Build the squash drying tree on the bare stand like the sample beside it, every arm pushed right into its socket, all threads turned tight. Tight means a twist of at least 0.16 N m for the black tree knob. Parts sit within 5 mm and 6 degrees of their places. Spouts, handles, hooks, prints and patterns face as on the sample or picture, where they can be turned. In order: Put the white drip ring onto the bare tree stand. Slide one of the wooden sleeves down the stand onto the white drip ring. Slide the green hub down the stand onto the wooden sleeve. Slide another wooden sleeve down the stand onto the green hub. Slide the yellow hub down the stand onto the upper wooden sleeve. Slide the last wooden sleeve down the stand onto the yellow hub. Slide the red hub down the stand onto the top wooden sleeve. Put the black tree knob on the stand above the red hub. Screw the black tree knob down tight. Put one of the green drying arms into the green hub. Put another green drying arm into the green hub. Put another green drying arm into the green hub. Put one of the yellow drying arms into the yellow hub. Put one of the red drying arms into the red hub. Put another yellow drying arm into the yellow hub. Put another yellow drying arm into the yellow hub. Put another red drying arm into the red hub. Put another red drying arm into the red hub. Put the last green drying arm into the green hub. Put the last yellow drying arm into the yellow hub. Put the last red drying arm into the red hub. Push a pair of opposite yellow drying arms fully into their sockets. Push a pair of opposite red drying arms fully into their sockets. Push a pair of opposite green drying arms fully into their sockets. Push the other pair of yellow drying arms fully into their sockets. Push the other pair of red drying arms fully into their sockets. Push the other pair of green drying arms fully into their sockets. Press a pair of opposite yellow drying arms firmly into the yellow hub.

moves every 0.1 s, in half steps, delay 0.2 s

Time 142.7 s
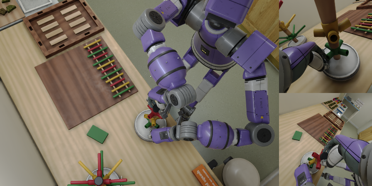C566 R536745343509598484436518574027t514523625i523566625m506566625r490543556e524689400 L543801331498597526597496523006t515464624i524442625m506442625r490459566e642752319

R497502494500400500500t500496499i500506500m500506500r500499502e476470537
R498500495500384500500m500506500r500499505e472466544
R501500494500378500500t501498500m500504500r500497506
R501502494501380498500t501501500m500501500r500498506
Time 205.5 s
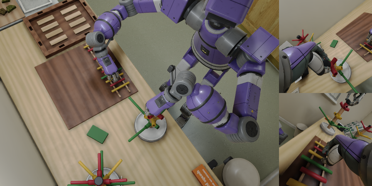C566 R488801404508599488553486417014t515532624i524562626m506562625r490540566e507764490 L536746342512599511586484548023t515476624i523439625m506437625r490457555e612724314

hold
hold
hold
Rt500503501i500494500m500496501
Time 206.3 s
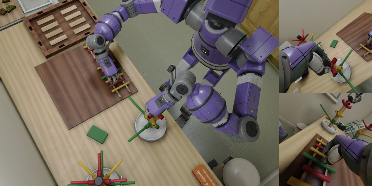C566 R488805404508599488553486417009t515534625i524558626m506558626r490540566e508765489 L536746342512599511586484548023t515476624i523439625m506437625r490457555e612724314

Rt503523491i497490496m500491495r500500497
Rt504529487i497486494m499488494
Rm499488494r500500497
R499488497t503527488i498485494r500500497
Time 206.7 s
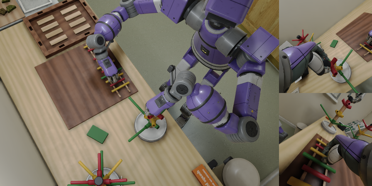C566 R488805404508599488553486417006t515535624i523557626m506557625r490540564e508765489 L536746342512599511586484548023t515476624i523439625m506437625r490457555e612724314

R499464497500502500500m500487494
R506438480495508504500i497485494r500500497
R520424454487518507500
R531414428481526510500t504527488i496486494m499487493r500501497
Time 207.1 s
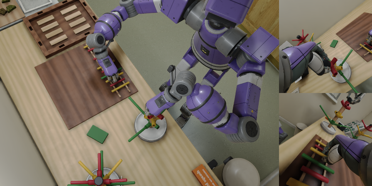C566 R488801404507599488553486416005t515536624i525556625m506557625r490540561e508764490 L536746342512599511586484548023t515476624i523439625m506437625r490457555e612724314

R537418418480530512500
R543420405477530513500
R547430403477528513500r500501499
R548436396477526513500
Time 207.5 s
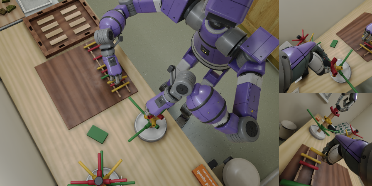C566 R494784391497597477540480410005t514536624i524556625m506557625r490541557e506763488 L536746342512599511586484548023t515476624i523439625m506437625r490457555e612724314

R545444393476524512500
R541456393477522510500
R534470398479518509500
R527482406482514509500e531538408
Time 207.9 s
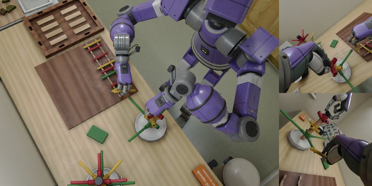C566 R503770369482591463525468408005t514536624i524556625m505557625r490542556e505769473 L536746342512599511586484548023t515476624i523439625m506437625r490457555e612724314

R520494420485510508500
R516504436488506505500
R515510454491504504500
R511510470
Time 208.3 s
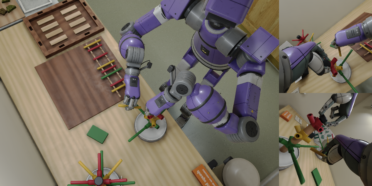C566 R509765349473584454517457411005t514536624i524556625m505557625r490542556e511776453 L536746342512599511586484548023t515476624i523439625m506437625r490457555e612724314

R505506487497502501500
hold
hold
R500502500
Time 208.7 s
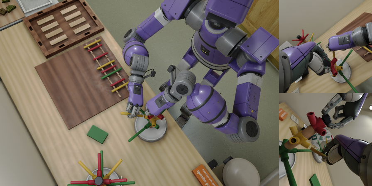C566 R511766342470582451516454413005t514536624i524556625m505557625r490542556e514779448 L536746342512599511586484548023t515476624i523439625m506437625r490457555e612724314

hold
R504504502499502497500
R506504501498502495500
R507504499499502497500
R508502498
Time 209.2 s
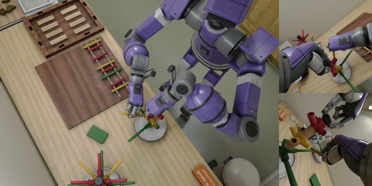C566 R512766343470582451515453413005t514536624i524556625m505557625r490542556e515779448 L536746342512599511586484548023t515476624i523439625m506437625r490457555e612724314

R508504498
R507504499
hold
hold
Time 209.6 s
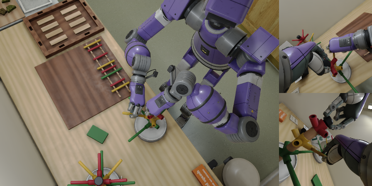C566 R514767343471582450514452413005t514536624i524556625m505557625r490542556e516780448 L536746342512599511586484548023t515476624i523439625m506437625r490457555e612724314

hold
R505504498
R512506499
R514508499
R515508497
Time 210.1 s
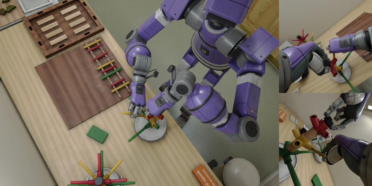C566 R514767343470581450514452413005t514536624i523556625m505557625r490542556e517781448 L536746342512599511586484548023t515476624i523439625m506437625r490457555e612724314

R513506498
hold
hold
Rt504520492i498489495m500490495r500501499
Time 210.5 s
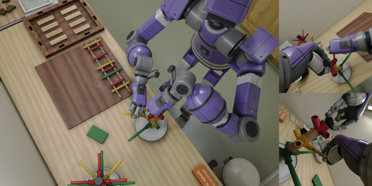C566 R515767343470581450514452413005t513536624i523556625m505557625r490542556e517781448 L536746342512599511586484548023t514477624i523440625m506437625r490457555e612724314

Rt501507498i499496499m500497499r500501500
Rt500499500i500501500m500501500r500499500
Rt500499500i500501500r500499501
Rt502499500i500502500m500502500
R500502500t501498500i500502500m500502500
Ri500503500m500503500
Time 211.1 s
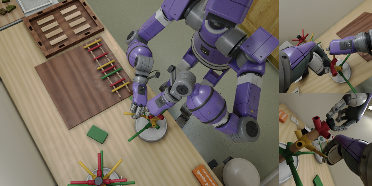C566 R516768343470582451514452413009t512534624i523558626m505559625r490542556e518782448 L536746342512599511586484548023t514477624i523440625m506437625r490457555e612724314

Ri500502500m500501500
R497498501t501499500r500499502
R502482510m501500500r500499505
R499466524502496501500t502500500r500498506
R476472546503486504500r500499506
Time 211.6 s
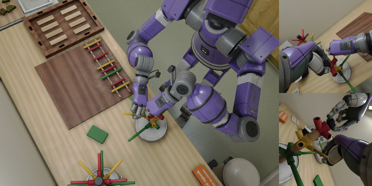C566 R516768343471582451514453413014t513532624i523561626m505561625r490542557e518782448 L536746342512599511586484548023t514477624i523440625m506437625r490457555e612724314

R450490569504478509500
R434508587506474510500r500500503
R429520596508472511500e462444632
R430530599511474510500e478440631
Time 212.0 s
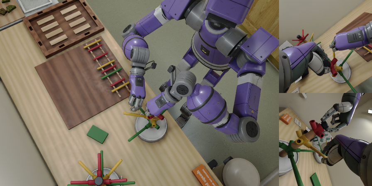C566 R512763352472582449523455414014t515532624i523561626m506561625r490540564e511776457 L536746342512599511586484548023t514477624i523440625m506437625r490457555e612724314

R434536599511478508500e491438620
R437542598512480504500e500438606
R439546601514482503500e507442594
R443546603516484499500e513448577
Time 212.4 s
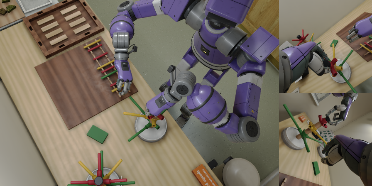C566 R498768373475583450542463417014t515532624i523561626m506561625r490540566e505764484 L536746342512599511586484548023t514477624i523440625m506437625r490457555e612724314

R447548603518486496500e516456563
R450548603522488493500e515464549
R452550604523490490500e510470537
R454548604525492486500
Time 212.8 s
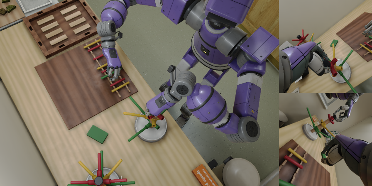C566 R486777395480588456551471419014t515532624i523561626m506561625r490540566e508753501 L536746342512599511586484548023t514477624i523440625m506437625r490457555e612724314

R455548603526492485500
R460542592525494482500
R464540585524496481500
R468536574521498482500
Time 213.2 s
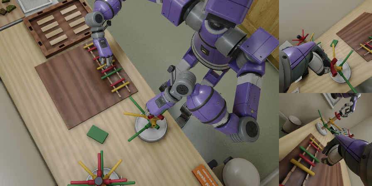C566 R477787417490595470555480419014t515532624i523561626m506561625r490540566e509747507 L536746342512599511586484548023t514477624i523440625m506437625r490457555e612724314

R474534558520498483500 Lt503469490
R480530542516500486500
R489528526510500489500
R495518513
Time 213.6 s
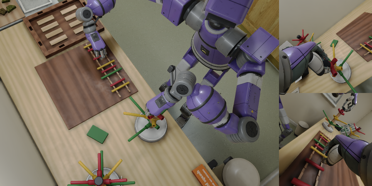C566 R471794434503599484554484417014t515532624i523561626m506561625r490540566e508746506 L536746342512599511586484548023t514477624i523440625m506437625r490457555e612724314

R499506502503500499500
R498502499
hold
hold
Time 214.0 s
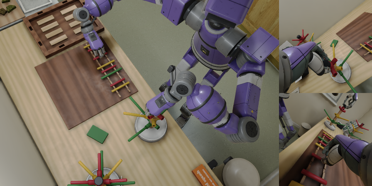C566 R469798437508599488554486417014t515532624i523561626m506561625r490540566e507747504 L536746342512599511586484548023t514477624i523440625m506437625r490457555e612724314

R500516500
R500528500
R500534500
R499528497
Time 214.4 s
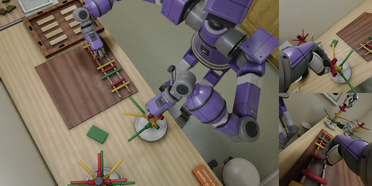C566 R469799437508599488554486417014t515532624i523561626m506561625r490540566e507748504 L536746342512599511586484548023t514477624i523440625m506437625r490457555e612724314

R499516497
hold
hold
Rt500502500i500496500m500497500
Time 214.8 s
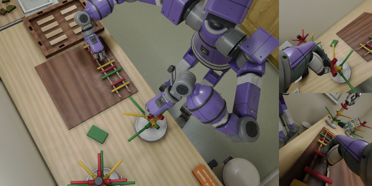C566 R469805437508599488554486417014t515532624i523561626m506561625r490540566e508751503 L536746342512599511586484548023t514477624i523440625m506437625r490457555e612724314

Rt500504500i500494500m500495500
Rt500504500i500494499m500495500
Rt500499500i500493499m500495500
Rt501506498i500496498m500498498
Rt502518494i499492497m500494496r500501498
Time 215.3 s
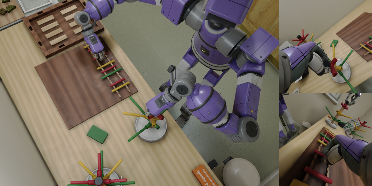C566 R469805437508599488553486417009t515533625i524557626m506558626r490540566e508751503 L536746342512599511586484548023t514477624i523440625m506437625r490457555e612724314

Rt503528489i497489495m499490494r500500497 Lt504469490
Rt503528488i497487494m499489494r500500497
R498498499i497486494m499488494r500500497
R501478498r500500497
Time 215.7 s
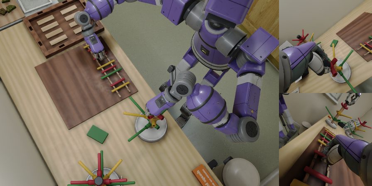C566 R469805437508599489553486417006t515535624i524556625m507556625r490541564e508751503 L536746342512599511586484548023t514477624i523440625m506437625r490457555e612724314

R506458492496500498500r500500497
R531448471489502492500r500500497e504478518
R557450449481504485500e511490517
R572452432475504480500r500501497e516506513
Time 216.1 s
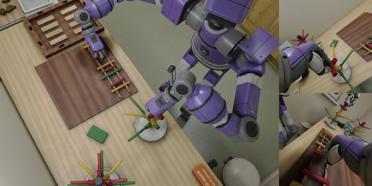C566 R470800437508599488553485417005t515536624i525555625m507557625r490540560e508749504 L536746342512599511586484548023t515477624i523440625m506437625r490457555e612724314

R578454426473502479500
R579456424473502479500
R580456422474502477500t504527489r500501499
R577458423475500475500
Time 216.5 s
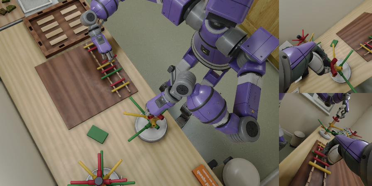C566 R485789423519594472548466420005t515536624i525555625m507557625r490541557e510749507 L536746342512599511586484548023t515476624i523440625m506437625r490457555e612724314

R578456421475500475500e509542478
R579456420476498476500e505542473
R579454420479498475500
R578454421480498474500
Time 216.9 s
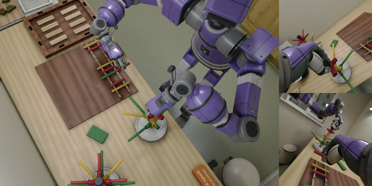C566 R502780406534583455540444427005t515536624i525555625m507557625r490542556e513758504 L536746342512599511586484548023t515477624i523440625m506437625r490457555e612724314

R577454423480498474500
R581454420480498474500
R580454422483498473500e509544441
R580454422485496472500
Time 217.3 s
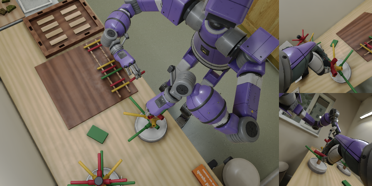C566 R520769389549568445530428437005t515536624i525555625m507557625r490542556e514768495 L536746342512599511586484548023t515476624i523440625m506437625r490457555e612724314

R576456425487496473500t505527488i496486494r500501500
R570460431488498476500
R565464437490498477500
R556472446492498477500
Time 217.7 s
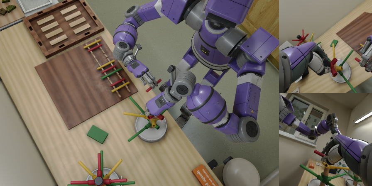C566 R537758373562550440516417446005t515536624i525555625m507557625r490542556e516777481 L536746342512599511586484548023t515476624i523440625m506437625r490457555e612724314

R543478453494500481500
R528486460496500486500e512514461
R518492466497500489500e506508467
R509500480e505504482
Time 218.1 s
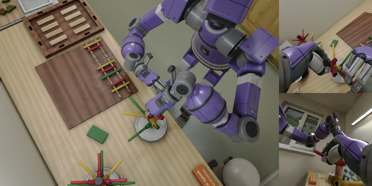C566 R550751361570536439503412452005t516536624i525556625m507557625r490543556e520784468 L536746342512599511586484548023t515476624i523440625m506437625r490457555e612724314

Re504502493
R498500499
hold
hold
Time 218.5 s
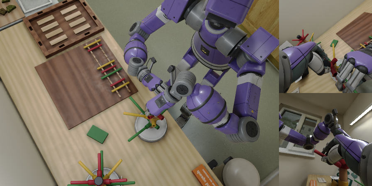C566 R552750357572532438499412453005t516536624i525556625m507557625r490543556e521785464 L536746342512599511586484548023t515476624i523440625m506437625r490457555e612724314

hold
R497500496504502497500
R494500494506502497500
R492500494504502497500
R492502494
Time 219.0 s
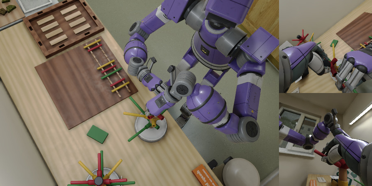C566 R552750356571532438498412452005t516536624i525556625m507557625r490543556e521785464 L536746342512599511586484548023t515476624i523440625m506437625r490457555e612724314

R493504492 Lt502469489m500509497
R492504494
hold
hold
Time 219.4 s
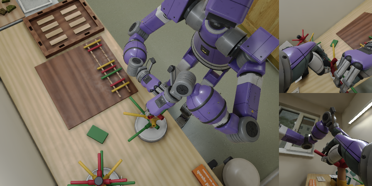C566 R551750355571532438497413451005t516536624i525556625m507557625r490543556e520784463 L536746342512599511586484548023t515476624i523440625m506437625r490457555e612724314

hold
R494504494
R491506491
R488506489
R488506489
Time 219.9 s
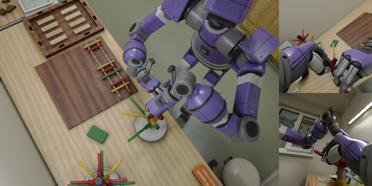C566 R550751355572532438497413451005t516536624i525556625m507557625r490543556e521784463 L536746342512599511586484548023t514476624i523439625m506436625r490457555e612724314

Lt503471490i499510497m500512496
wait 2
Rt502514495i498492497m499494497 Lt504463484i497516494m499518493
Rt500501500i500499500m500499500 Lt505461482i497517493m499519492
Rt500499500i500501500m500501500 Lt505460481i497518493
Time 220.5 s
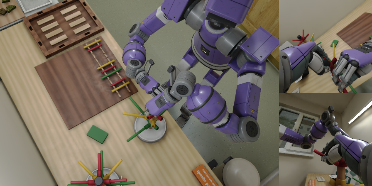C566 R550751354572532438497413451005t517536624i525556625m507557625r490543556e521785462 L536746341512599511586484548023t514474624i524438625m506435625r490457555e612724314

Rt499498500i500501500m500501500 Li497517494
Rt499498499i500502499m500502499
Rt499498499i500502499m500502499
Rt500498500i500502500
